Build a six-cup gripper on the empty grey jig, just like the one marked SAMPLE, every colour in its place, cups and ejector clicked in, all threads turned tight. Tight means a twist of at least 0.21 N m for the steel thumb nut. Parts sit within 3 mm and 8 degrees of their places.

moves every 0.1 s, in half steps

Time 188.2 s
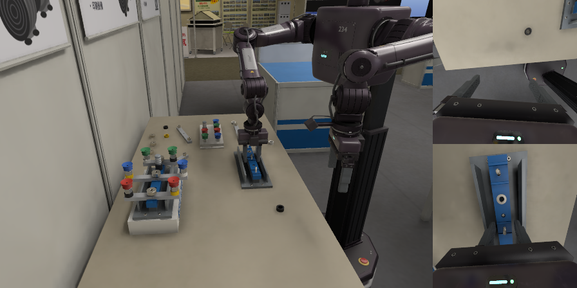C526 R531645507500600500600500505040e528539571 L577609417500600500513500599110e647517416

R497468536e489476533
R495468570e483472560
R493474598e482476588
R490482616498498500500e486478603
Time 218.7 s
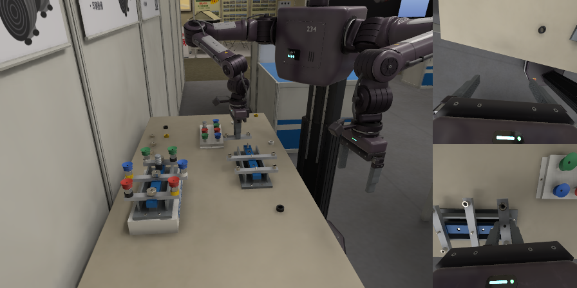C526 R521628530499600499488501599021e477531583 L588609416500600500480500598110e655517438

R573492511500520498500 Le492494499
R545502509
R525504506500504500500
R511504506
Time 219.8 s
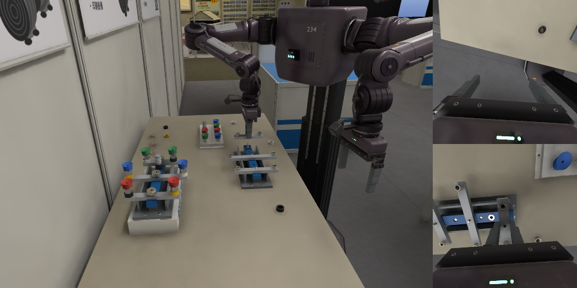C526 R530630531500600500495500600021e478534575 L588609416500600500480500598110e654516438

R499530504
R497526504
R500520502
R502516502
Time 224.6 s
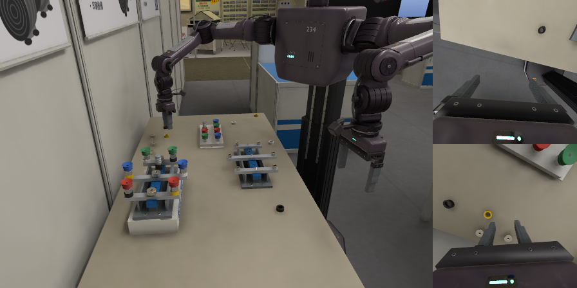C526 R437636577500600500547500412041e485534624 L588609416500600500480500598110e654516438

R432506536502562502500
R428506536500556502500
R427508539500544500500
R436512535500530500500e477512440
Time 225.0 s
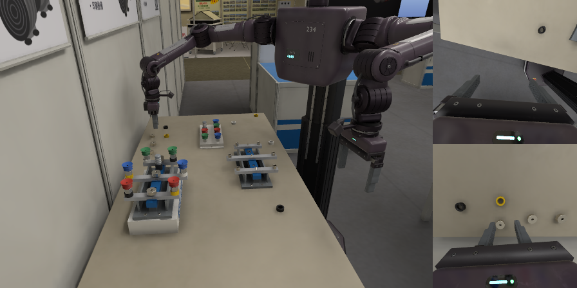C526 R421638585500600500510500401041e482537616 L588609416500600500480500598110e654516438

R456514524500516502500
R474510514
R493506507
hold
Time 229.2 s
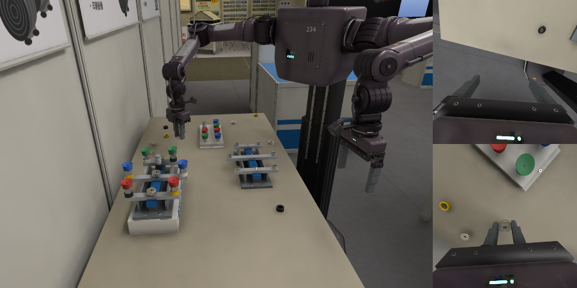C526 R457638549499600500576500436027e480535612 L588609416500600500480500598110e654516438

R591482421500442498500e483492437
R589482419500442498500e486492435
R591482421500442500500
R591482421500442500500
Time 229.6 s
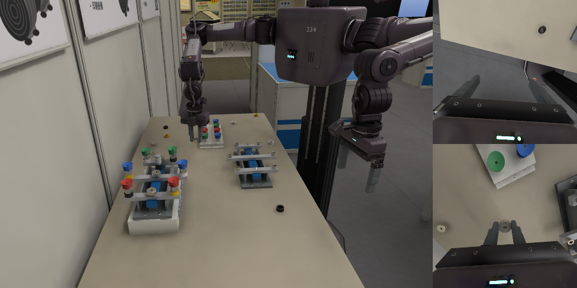C526 R477635531500600500597500476027e477534598 L588609416500600500480500598110e654516438

R591480421500442500500
R591482423500440500500e503496403
R589482421498440500500e509492400
R589482421498442498500e516492395
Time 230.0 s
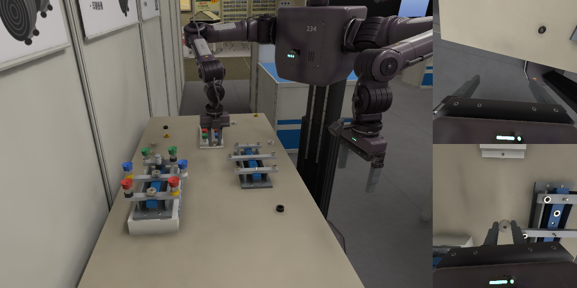C526 R497631513499600500598500521027e477533578 L588609416500600500480500598110e654516438

R589482422500442498500e526494397
R589480421500442500500e536490396
R591480423498446500500
R588484426498450500500e552482401 Le492496499
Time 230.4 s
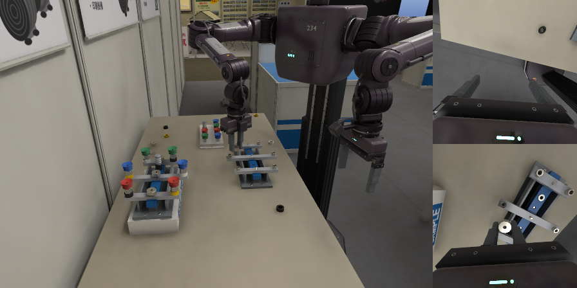C526 R517627495500600500579500561027e485531555 L588609415500600500480500598110e654515438

R577488433498464500500e556472411
R563492445500480500500 Le494506497
R542502462500490500500
R525510480
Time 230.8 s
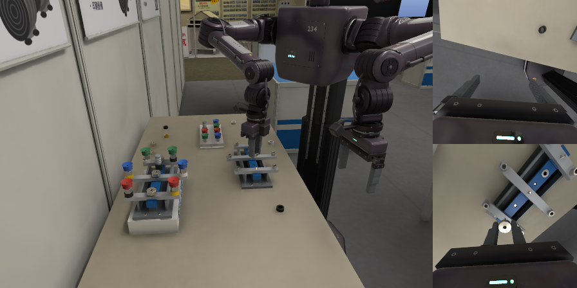C526 R531626482500600501566500575027e495528540 L588609415500600500480500598110e655516438

R511506494
hold
hold
hold
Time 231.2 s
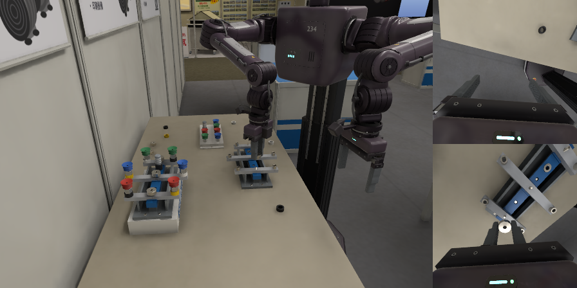C526 R532627481500600500566500575027e496529538 L588609416500600500480500598110e654516438

hold
hold
hold
R497498506
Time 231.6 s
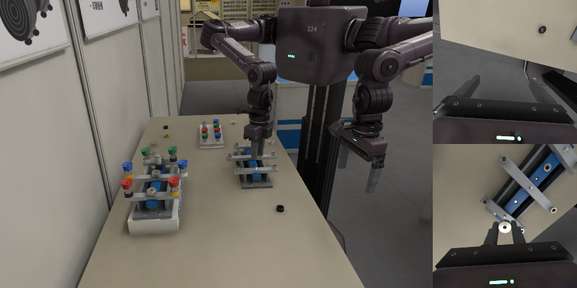C526 R533627481500600500566500575027e496529538 L588609416500600500480500598110e655516438

hold
hold
hold
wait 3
R500510502
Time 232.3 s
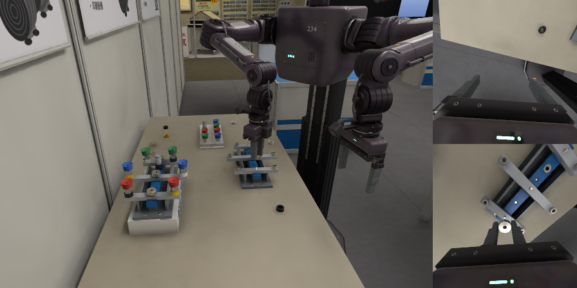C526 R532627481500600500566500575027e496528538 L588609416500600500480500598110e655516438

R500522502
R500532502498500500500
R500536502
R501528504
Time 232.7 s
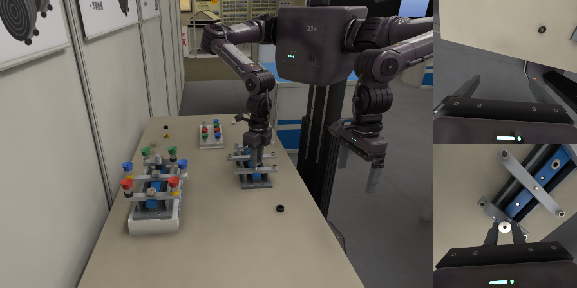C526 R532635481500600500566500575027e497533538 L588609416500600500480500598110e655516438

R499518504
R500512502
R501512504
hold
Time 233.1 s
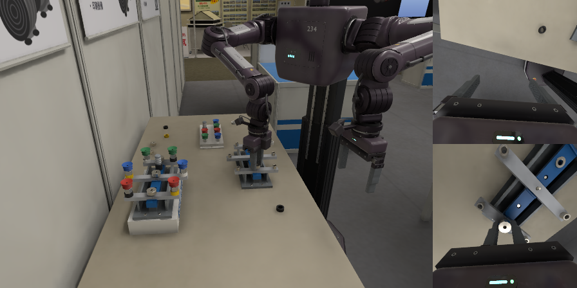C526 R532637481500600500566500575027e497535538 L588609416500600500480500598110e655516438

hold
R500502502500526500500
R500502502500554500500
R500502502500578500500e499522504
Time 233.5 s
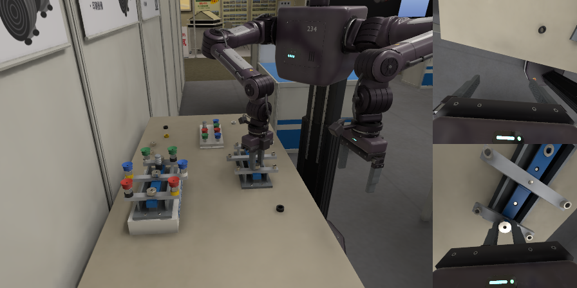C526 R532637481500600500584500554027e497537538 L588609416500600500480500598110e654516438

R500502502500594500500
R500502502500600500500
R502502502498602500500
R502502502498604500500e501526504
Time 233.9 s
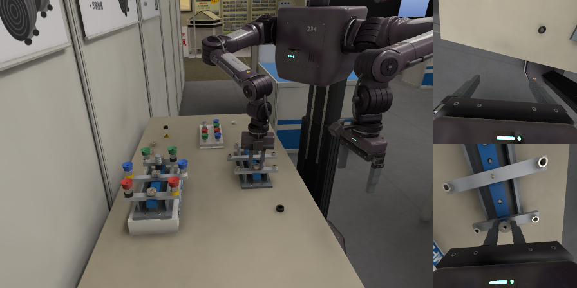C526 R532637481499600500598500482027e496543540 L588609416500600500480500598110e654516438

R502502502500600500500
R502502502500584500500
R502502502500566500500
R502502502500538500500
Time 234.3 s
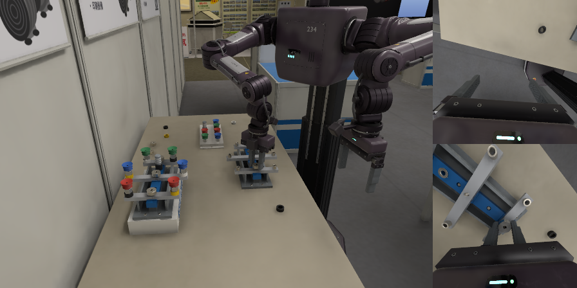C526 R532637481499600500573501432027e496547541 L588609416500600500480500598110e655516438

hold
hold
R500498502
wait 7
R500498502500500500510
R500498502500500500508
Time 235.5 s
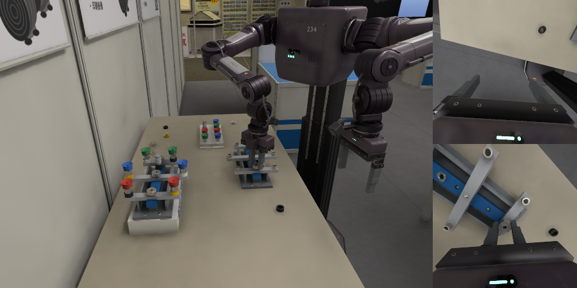C526 R532637481500600500572500430027e496548541 L588609416500600500480500598110e655516438

hold
hold
hold
hold
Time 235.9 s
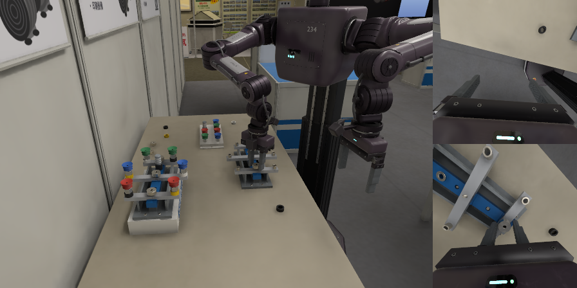C526 R532637481500600500572500430035e496548541 L588609416500600500480500598110e655516438

hold
R501500504500482500500
R501502504500454500500
R501502504498426500500e502466486
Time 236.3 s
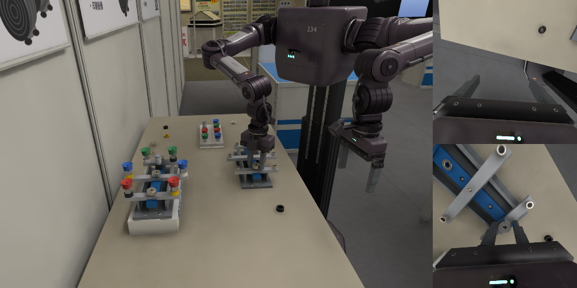C526 R532638481500600500586500449035e496547541 L588609416500600500480500598110e655516438

R502500502498404500500e502454484
R500498502500392500500
R499498504500388500500e506466487
R499498504500388500500
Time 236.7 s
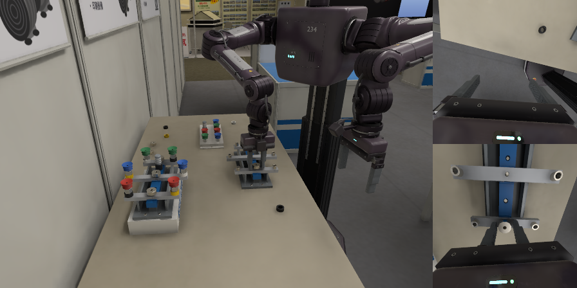C526 R532638481500600500596500529035e497538538 L588609416500600500480500598110e655516438

R499498504500388500500
R501498504500388500500
R500498502500388500500
R500498502500388500500
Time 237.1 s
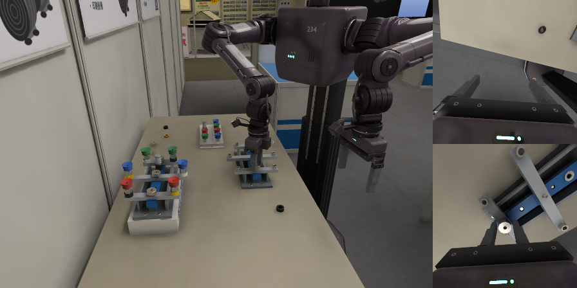C526 R532638481500600500541500591035e498531536 L588609416500600500480500598110e655516438

R502498502500388500500
R502498502500388500500e521464483
R500498502500388500500
R499498504500388500500
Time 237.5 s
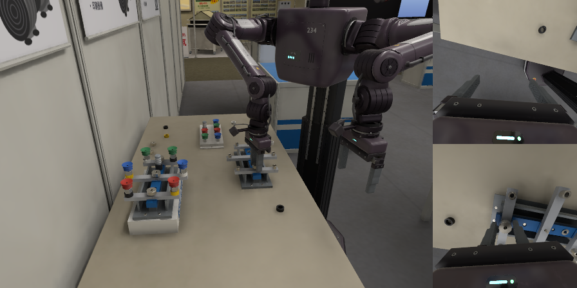C526 R532638481500600500458500591035e502524533 L588609416500600500480500598110e655517438

R501498504500388498500
R499498504500388498500e509490493
R498498502498390500500e500504498
R500500502498390500500e500508498
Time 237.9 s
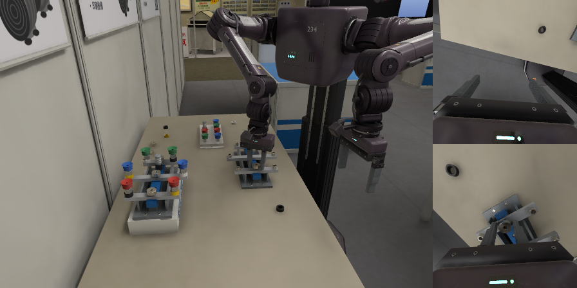C526 R532638481500600501407500538035e504520532 L588609416500600500480500598110e655516438

R500500502500388500500e505500497
R499498504500386500500e505500497
R502498502500386500500e500504498
R502498502500388500500e503506496
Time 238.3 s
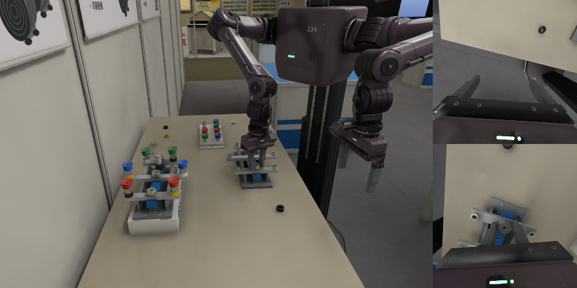C526 R532638481500600501417500445035e504520532 L588609416500600500480500598110e655516438

R499498504500388500500e502502498
R499498504500400500500e502500498
R500498502500420498500
R500500502500448498500e505498497
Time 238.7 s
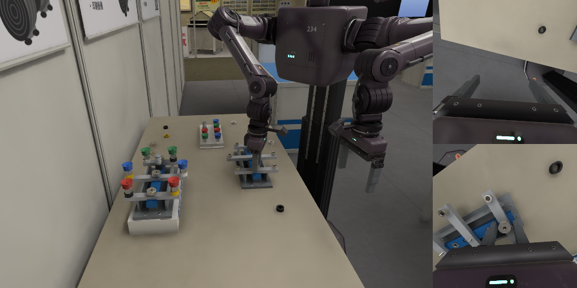C526 R532638481500600501470501404035e505519531 L588609416500600500480500598110e655516438

R499500504500478500500
hold
hold
R500498502500500500465
hold
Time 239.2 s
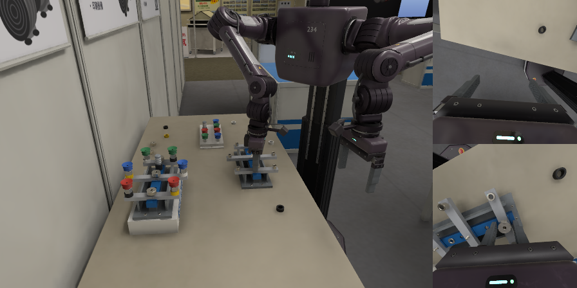C526 R532638481500600501476501403035e505519531 L588609416500600500480500598110e655516438

hold
hold
hold
hold
hold
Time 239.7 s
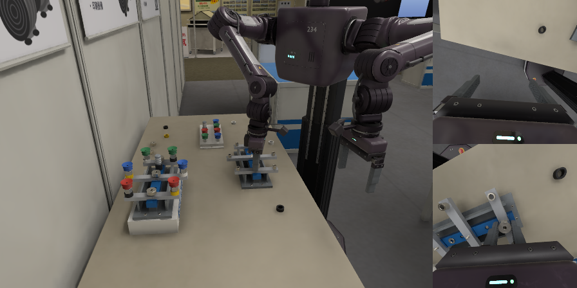C526 R532638481500600501476501403027e505519531 L588609416500600500480500598110e655516438

R502498502498518500500
R502498502498546500500
R502498502500574500500
R502500502500596500500
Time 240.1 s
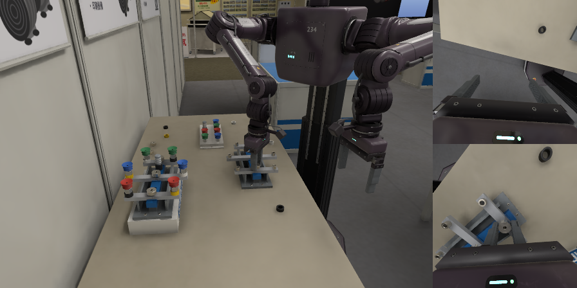C526 R532638481500600501438501422027e503522532 L588609416500600500480500598110e655516438

R502500502498606500500
R502500502498610500500
R502500502500610500500
R502500502500610500500
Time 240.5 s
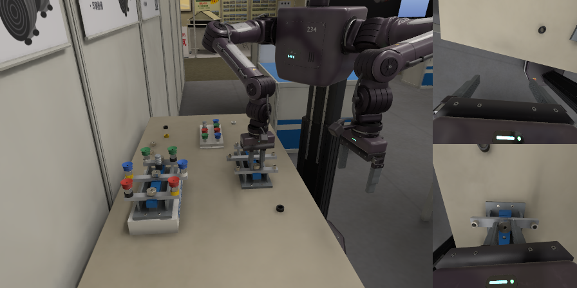C526 R532638481500600501401500483027e499531536 L588609416500600500480500598110e655516438

R502500502500610500500
R502500502500610500500
R502500502500610500500
R502500502500610500500
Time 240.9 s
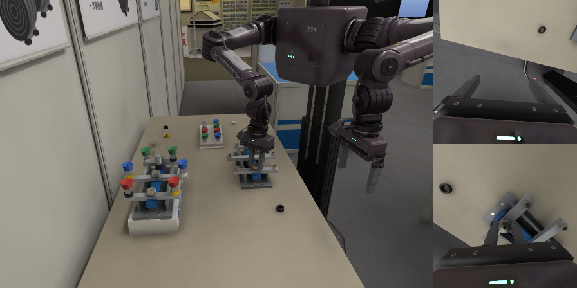C526 R532638481500600500429500570027e497539539 L588609416500600500480500598110e655516438

R502500502500610500500e499528508
R500500502500610500500e502512500
R500500502500612500500e502506498
R502500502500612500500e505504495
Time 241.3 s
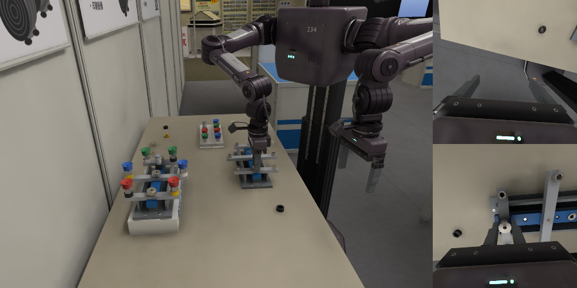C526 R532638481501600499505501600027e496543540 L588609416500600500480500598110e655517438

R502500502500610500500e505506497
R502500502500610500500e505502495
R502500502500610500500e505502495
R502500502500610500500e505500495
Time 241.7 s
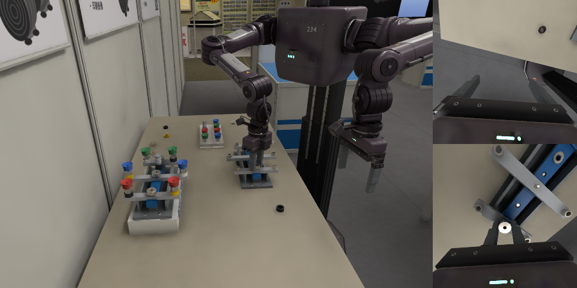C526 R532638481500600499578501563027e496543540 L588609416500600500480500598110e655516438

R502500502500610500500e505500495
R502500502500610498500e505504495
R502500502500610498500e503498496
R502500502500610500500e502500498
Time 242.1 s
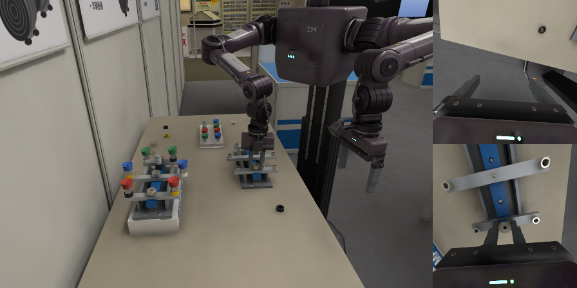C526 R532638481499600500599501484027e496542540 L588609416500600500480500598110e655516438

R502500502500600500500
R502500502500582498500
R502500502500552498500
R502500502500522500500
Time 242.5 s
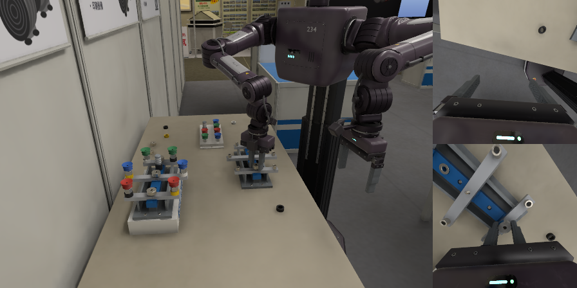C526 R532638481499600500578501437027e496546541 L588609416500600500480500598110e655516438

hold
hold
R502500502500498500510
R502500502500498500508
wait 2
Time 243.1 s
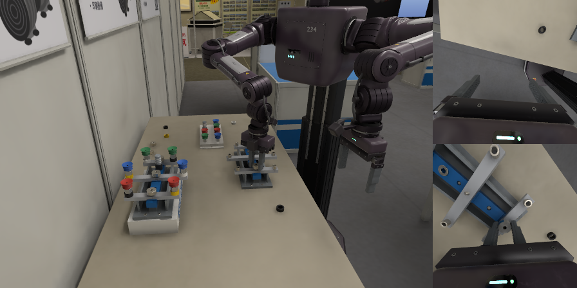C526 R532638481499600500577501436033e497546541 L588609416500600500480500598110e655516438

hold
hold
R497498504498494500500
R497498504498468500500
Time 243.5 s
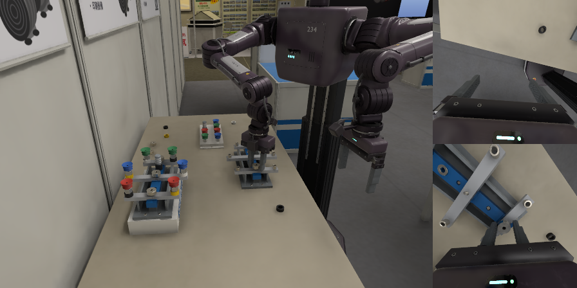C526 R532638481499600500579500438035e496546541 L588609416500600500480500598110e655516438

R499498504500440500500e501482494
R502498502500414500500
R502498502500396500500e506468485
R502498502500390500500
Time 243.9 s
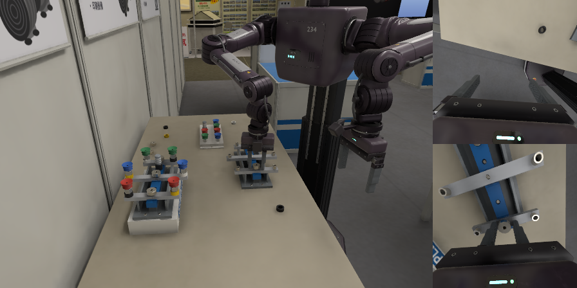C526 R532638481500600500600500495035e497541539 L588609416500600500480500598110e655516438

R499498504500388500500
R499498504500388500500e508468487
R500498502500388500500
R500498502500388500500e515464484
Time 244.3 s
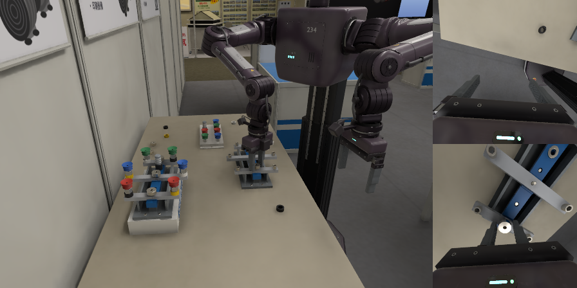C526 R532638481500600500569500572035e498534537 L588609416500600500480500598110e655517438

R502498502500388498500
R501498504500388498500
R499500504500388500500e523464481
R500498502498388500500
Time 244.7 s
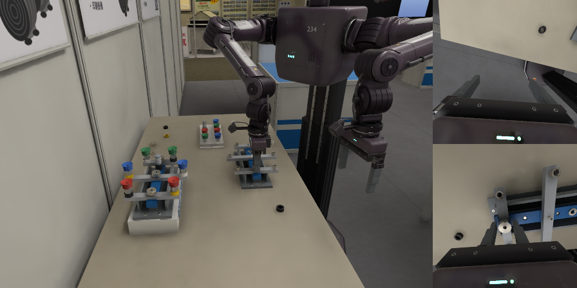C526 R532638481501600501491499600035e501525534 L588609416500600500480500598110e655516438

R500498502498388500500
R501498504500388500500e516482488
R501498504500388500500e507494495
R499500504500388500500e502502498
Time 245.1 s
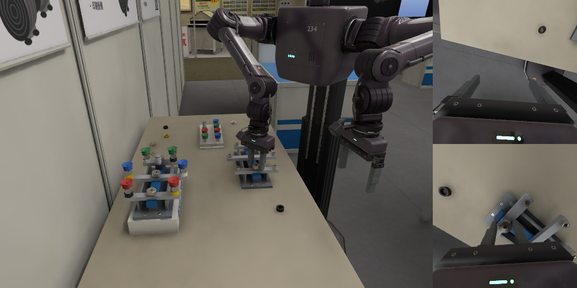C526 R532638481500600501425500566035e504520532 L588609416500600500480500598110e654516438

R499500504500388500500e505500497
R500496502500388498500e502498498
R500498502500388498500e500506498
R500500502498388500500e500506498
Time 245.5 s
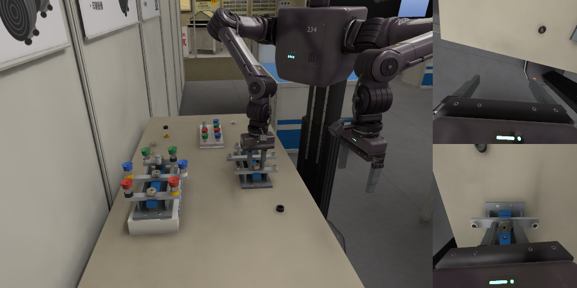C526 R532638481500600501403500476035e504520532 L588609416500600500480500598110e655516438

R500498502498388500500e502500498
R499498504500388500500e505500497
R502498502500392500500e505500497
R502498502500408500500e505500497
